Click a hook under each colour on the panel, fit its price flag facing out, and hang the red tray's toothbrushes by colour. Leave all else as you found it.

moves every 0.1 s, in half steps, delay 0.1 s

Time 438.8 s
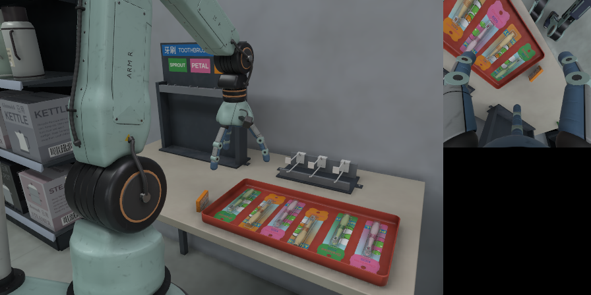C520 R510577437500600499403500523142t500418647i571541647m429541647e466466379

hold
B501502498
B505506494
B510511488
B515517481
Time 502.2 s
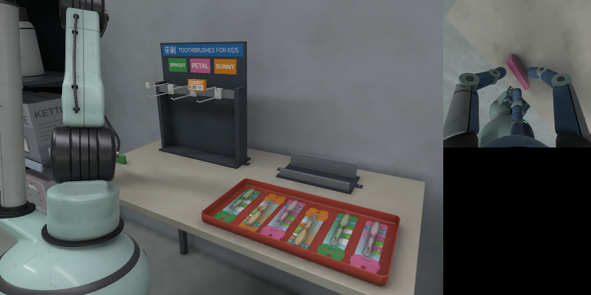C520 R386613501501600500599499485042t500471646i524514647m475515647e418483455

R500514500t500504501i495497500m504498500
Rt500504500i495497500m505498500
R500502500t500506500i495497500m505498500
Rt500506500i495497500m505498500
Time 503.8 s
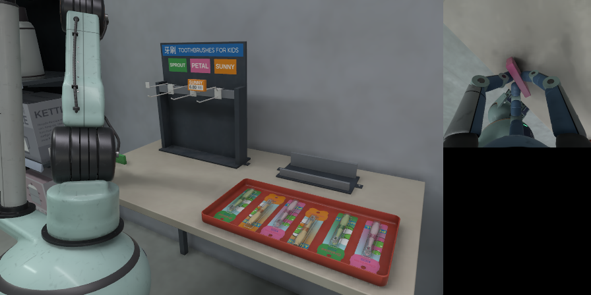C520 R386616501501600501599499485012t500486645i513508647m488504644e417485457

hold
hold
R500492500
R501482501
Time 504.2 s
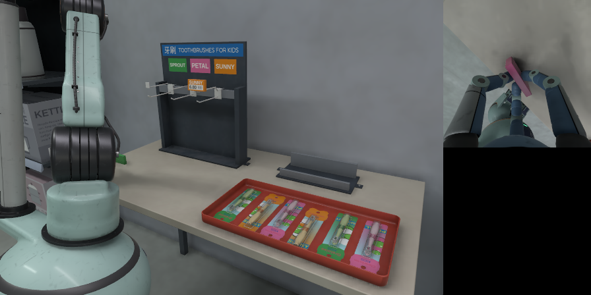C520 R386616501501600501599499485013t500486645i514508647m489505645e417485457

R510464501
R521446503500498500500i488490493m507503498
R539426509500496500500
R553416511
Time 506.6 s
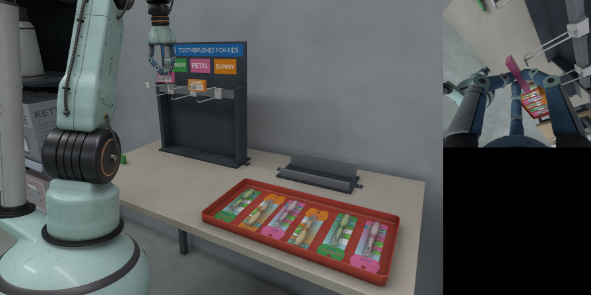C520 R453530522500600500600500493010t500488644i516506647m490504643e441472436

R503502506506500497500t500503498i485494493m505499498
R509504511510500495500
R512508514511500494500
R510512515512500492500
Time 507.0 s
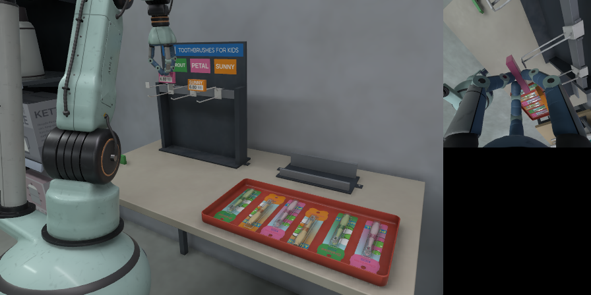C520 R454530524502600504600498493010t500488644i515507647m490503644e441472435

R507514510510500495500
R503516503t500503499i487493493m507501497
R500520500
R501524501i488492493m506503498
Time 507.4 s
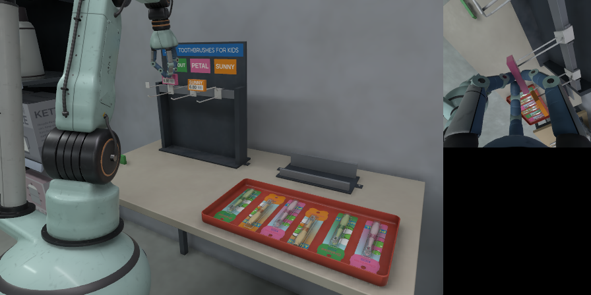C520 R456533526505599510600496493010t500488644i514508647m490501643e441471433

R500520500i489490493m505504499
R500514500
R500508500
hold
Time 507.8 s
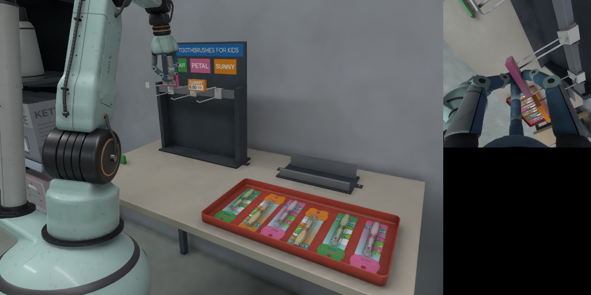C520 R456537526505599510600496493009t500488644i515508647m492501642e441471433

Ri488490493m504505500
hold
R500498500
R500492500
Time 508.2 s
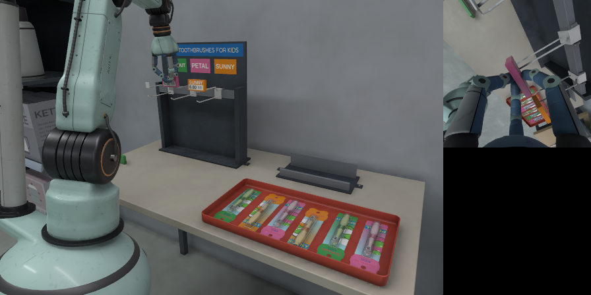C520 R456537526505599510600496493009t500488644i515507647m492502642e441471433

R499486499i488489493m505505500
R499478499
R497472494501498501500
R492478488502496504500i485494493m503501499
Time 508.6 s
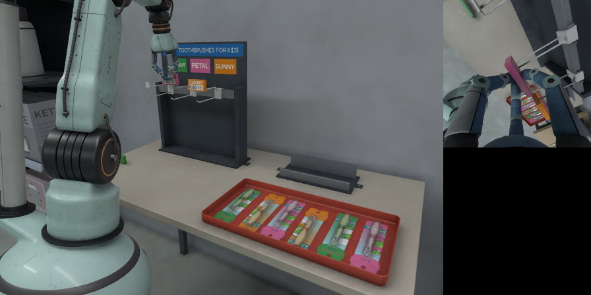C520 R456534526505599510600496493009t500488644i516507647m492502643e441471433

R491486483500496506500
R492496485500498506500
R492502488500498506500
hold
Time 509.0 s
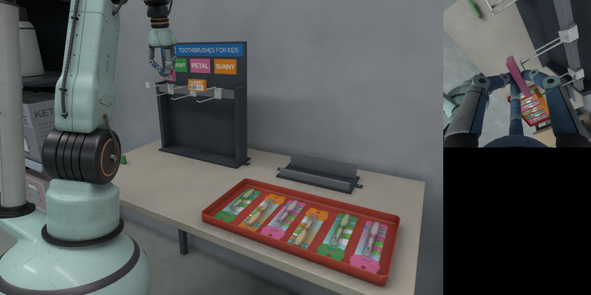C520 R454531523501599511600499495009t500488644i514508647m491501643e441470429

R500500497i488491493m505502498
hold
hold
R503504506499498499500
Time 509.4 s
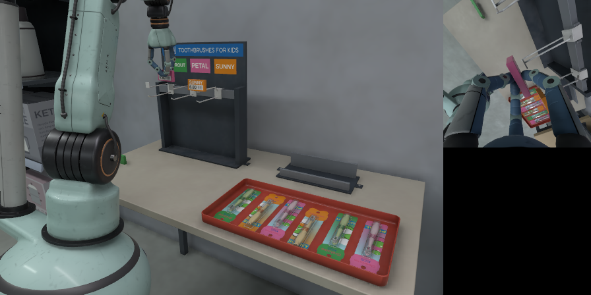C520 R454531522500599511600501496009t500488644i515508647m491501643e441469428

R508508512498494496500
R512512519500492492500
R512514519500492492500
R508516512500494494500m505503499
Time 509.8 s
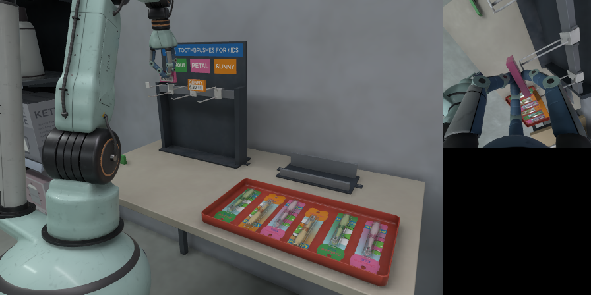C520 R455533524503599510600497500009t500488644i515508647m491501643e441470431

R504520504
R500520500
R500518500
R500516500
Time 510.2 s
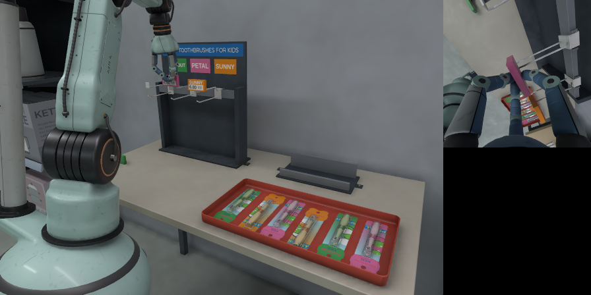C520 R456537526505599510600495502009t500488644i515508647m491501643e441471433

R500512500
R500506500
Ri488491493m505504498
hold
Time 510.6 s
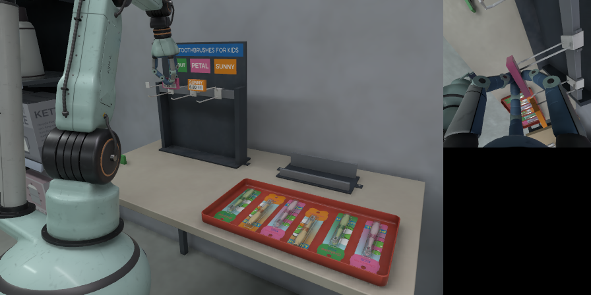C520 R456539526505599511600495502009t500488644i515508647m491501643e441471433

hold
R500504500t500501500i494495497m503502500
R500506500t500499500i500500501m500500501
Rt500498500i502501500m498501500
Rt500495500i503502499m496502500
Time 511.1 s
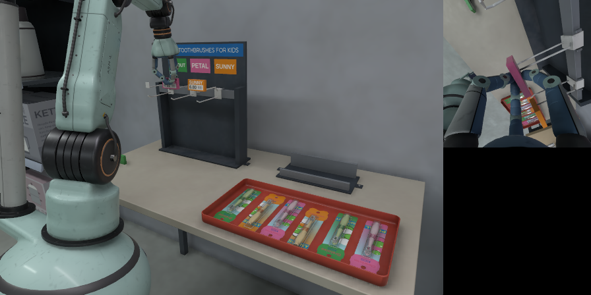C520 R456539526505599511600495502009t500488644i515508648m491501642e441471433

R500500500t500488501i509505499m489508502
R500492500t500476501i518511498m479515503
R499480499t500482502i514508499m482514503
R494468497i508505499m488510502
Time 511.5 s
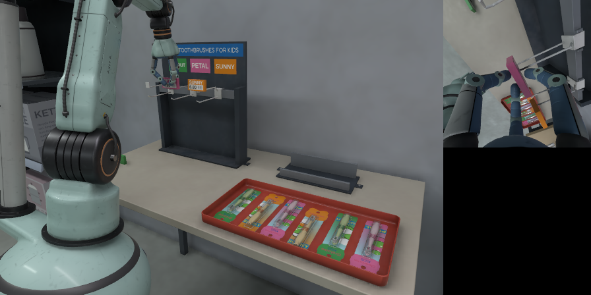C520 R456539526505599510600495502031t500476645i523513647m482507644e441471433

R479456497t500497501i502501500m495505501
R459454497499498501500
R431468498496496502500
R408490502496494502500
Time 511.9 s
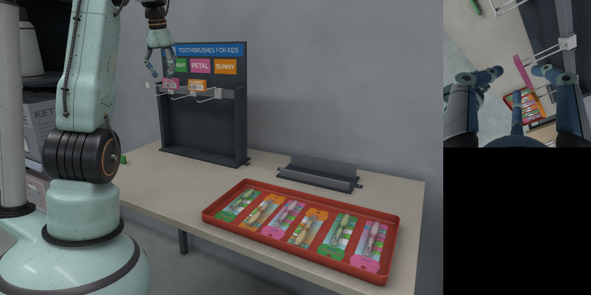C520 R452530525505599510600495503055t500465646i531518646m470517646e440471432

R397518505496494502500
R394544505496496502500m499501500
R401566509497496503500
R411580513497498503500
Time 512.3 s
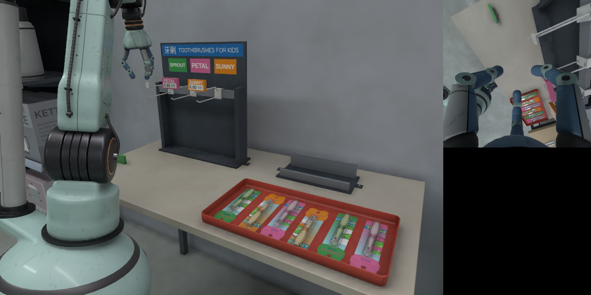C520 R430533526504600507600496507055t500464646i531518646m470517646e436471434

R421596517497500503500
R433602519497502503500
R439606522497504503500
R446606526497506503500
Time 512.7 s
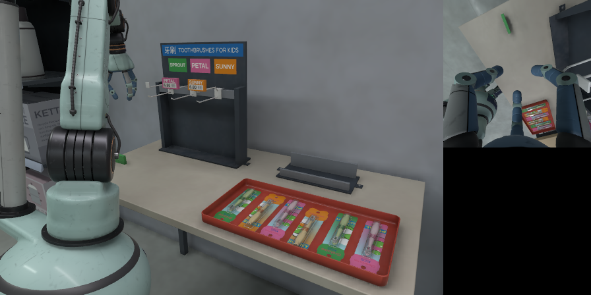C520 R412554529503600505600497507056t500464646i531518646m469518646e431475443

R450614530497506503500
R456614533497508503500
R460614534499510501500
R463610534500510503500
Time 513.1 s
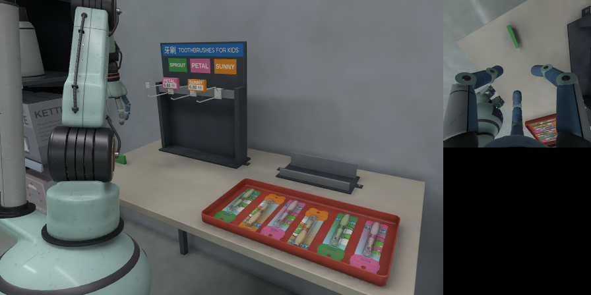C520 R401578535502600502600498502056t500464646i531518646m469518646e425484457

R467602532500508503500
R474590528499508501500
R481568520499506501500
R486544515501504501500
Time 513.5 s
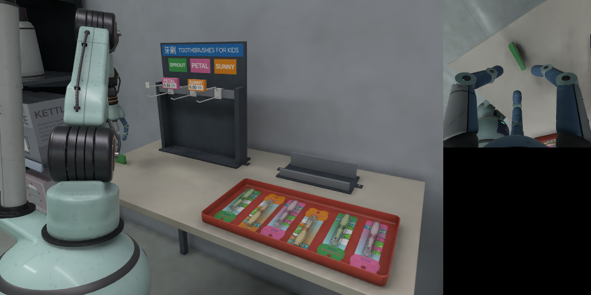C520 R394600542501600500600499496056t500464646i531518646m469518646e419497469

R496520507
R499506501
R500500500
hold
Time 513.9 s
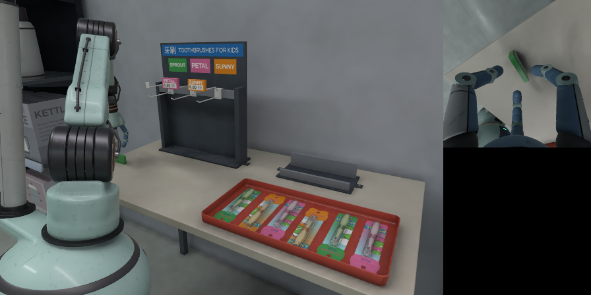C520 R392606544500600500600500494056t500464646i531518646m469518646e418501472

hold
R501498501500492500500
R501496501500482500500
R501496501499468499500
R502494504499454499500
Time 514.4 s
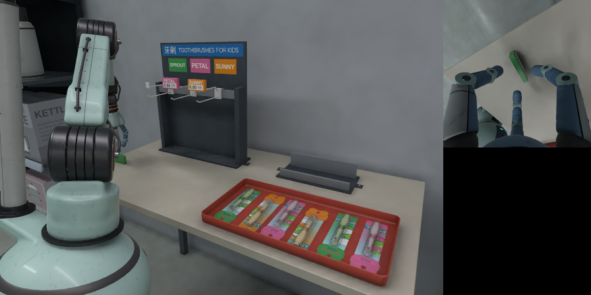C520 R392606544500600501600500500056t500464646i531518646m469518646e418500472

R503494506500444500500
R504496507500436500500
R504500507499432499500
R504504507499432499500
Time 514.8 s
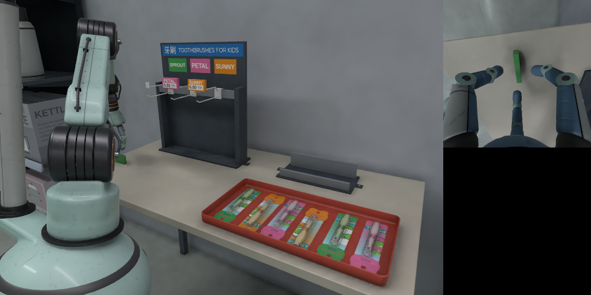C520 R393605545501600500592499539056t500464646i531518646m469518646e418501472

R504506507499440499500
R503506506499448499500
R500506503500462500500
R501504501500474500500
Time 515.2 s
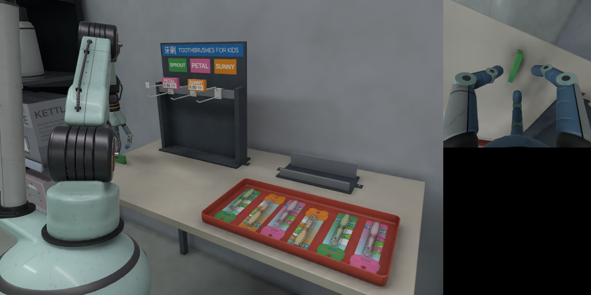C520 R394606546501600499565500576056t500464646i531518646m469518646e418503474

hold
R500500500500498500500
hold
hold
R500508500t500505500i496498500m503498500
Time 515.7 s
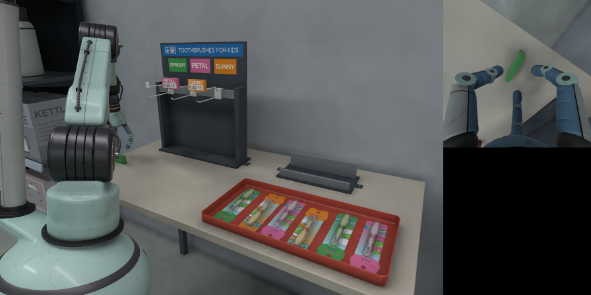C520 R394606547501600499556500583056t500464646i531518646m469518646e418503474

R499516499
R499526499i496498500m503498500
R500532500t500505500i496498500m503498500
R500532500i496498500m503498500
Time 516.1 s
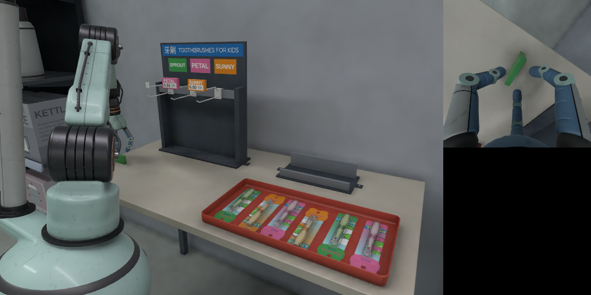C520 R394611546501600499556500583048t500469646i528516646m472516646e418504475

R500530500t500505500i496498500m503498500
R500522500t500505500i496498500m503498500
R500514500i496498500m503498500
Rt500504500i496498500m503498500
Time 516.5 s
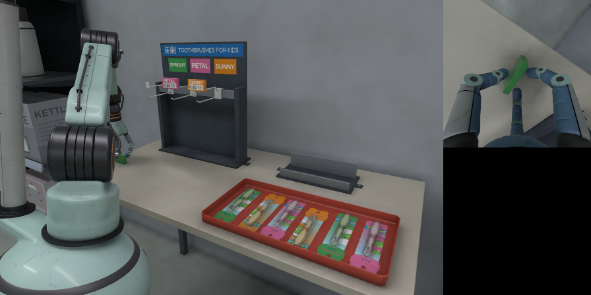C520 R394616546501600499556500583038t500475646i523513646m475514646e417507477

Rt500504500i496498500m503498500
Rt500504500i496498500m503498500
Rt500504500i496498500m503498500
Rt500504500i496498500m499501500
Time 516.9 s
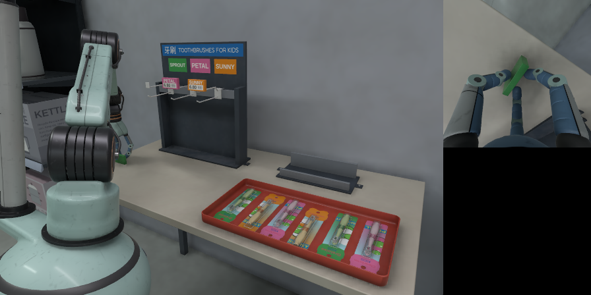C520 R394617546501600499556500583027t500481646i518511646m479512646e417507477

Rt500504500i496498500
Rt500504500i496498500
Rt500505500i496497500
Rt500501500i500499500
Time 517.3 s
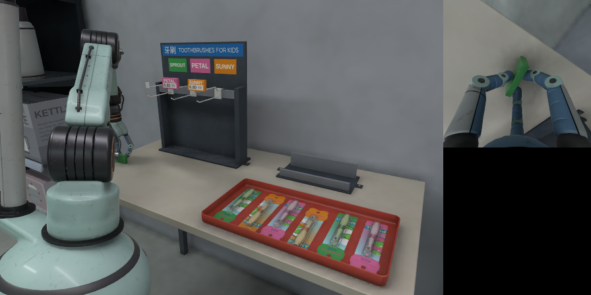C520 R394617546501600499556500583024t500484647i515509647m477513646e417507477

Rt500503498i496497498m504497499
Rt500506496i492495495m508495497
Rt500508496i490493494m511493496
Rt500508496m508495497
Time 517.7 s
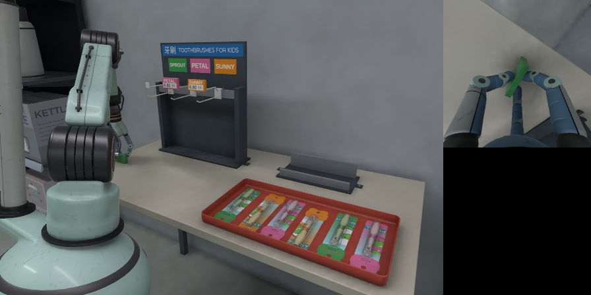C520 R394617546501600499556500583019t500486646i512509646m481511645e417507477

Ri493492496m504497499
Rt500509496i495492496m501498499
Ri495491497m500497500
Ri496491496
